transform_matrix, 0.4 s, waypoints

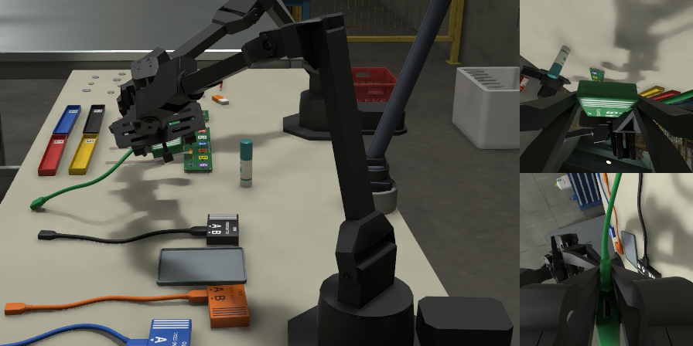R 418 33 132, -25 95 -17, -19 -22 -96, 10. L 376 61 141, -1 -81 -59, 97 14 -21, 55. Camera 191 1397 618, 1 -93 -37, -100 -2 1
right matrix: 0.949 -0.191 -0.249 0.418 0.205 -0.223 0.953 0.033 -0.238 -0.956 -0.173 0.132; gripper: 0.010
left matrix: -0.254 0.967 -0.011 0.376 0.572 0.141 -0.808 0.061 -0.780 -0.211 -0.589 0.141; gripper: 0.055

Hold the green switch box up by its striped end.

right matrix: 0.951 -0.192 -0.242 0.420 0.197 -0.227 0.954 0.033 -0.238 -0.955 -0.178 0.131; gripper: 0.000
left matrix: -0.257 0.966 -0.006 0.378 0.571 0.147 -0.808 0.062 -0.780 -0.211 -0.589 0.140; gripper: 0.045
